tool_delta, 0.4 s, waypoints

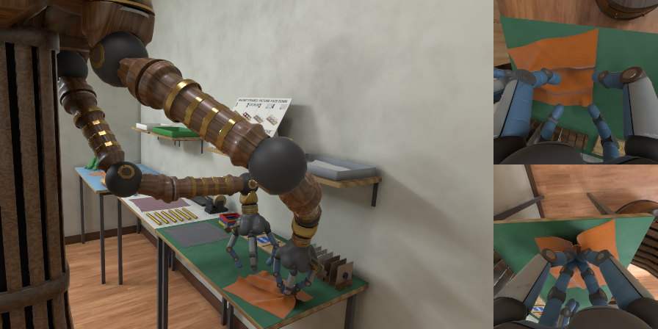R 166 581 1000, -11 98 18, -97 -14 21, 7, tips 0 -13 179, 13 3 179, 1 13 181, -8 -1 182. L 56 552 1115, 14 98 -16, -99 15 4, 85, tips 0 55 178, 50 0 178, 0 -50 178, -50 0 178. Base. Camera 627, 1 17 98, 100 -5 0

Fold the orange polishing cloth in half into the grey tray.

R500500500500500500493t500513493i483497489m500479487r521501487 L517497508500499499509t500502501i506500501m500493501r493500501 B500500500
